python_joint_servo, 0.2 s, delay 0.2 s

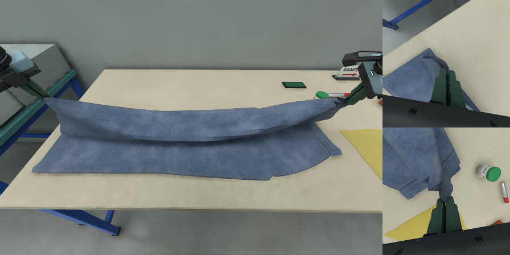R joints -22 120 47 86 94 -74 -56, 579 -500 172, 25 -18 -95, 93 -21 29, 3. L joints -29 121 56 78 104 -73 59, 600 476 174, 26 -2 -97, 68 -70 20, 3. Torso joints 380. Base. Head 0 48. Camera 203 0 460, 67 0 -74, 0 -100 0
right.servo_j([-0.379, 2.094, 0.822, 1.499, 1.643, -1.283, -0.969])
right.gripper.move(0.003)
left.servo_j([-0.511, 2.108, 0.986, 1.360, 1.813, -1.279, 1.037])
left.gripper.move(0.003)
torso.move(0.380)
base.move(0.000, 0.000, 0.000)
head.move(0.000, 0.838)

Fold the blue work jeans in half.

right.servo_j([-0.394, 2.144, 0.839, 1.424, 1.614, -1.209, -1.058])
right.gripper.move(0.000)
left.servo_j([-0.497, 2.131, 0.997, 1.310, 1.800, -1.203, 1.179])
head.move(0.001, 0.838)
